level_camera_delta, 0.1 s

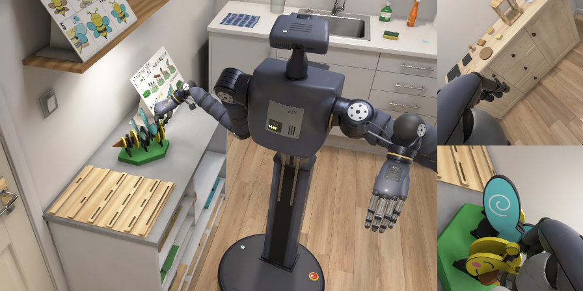R -251 1094 1622, -24 96 10, -87 -17 -47, 2, tips 15 35 124, 16 61 125, 7 45 63, -10 42 56, -22 42 51. L 411 766 760, 0 100 0, 46 0 89, 96, tips 15 12 123, 21 -106 124, 4 -106 125, -13 -107 122, -28 -104 102. Base. Camera 1223, 1 60 80, 100 -2 0

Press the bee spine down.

R501492501500500500501t500500500i500501500m500500502r500500501l500499501 L500500500 B500500500
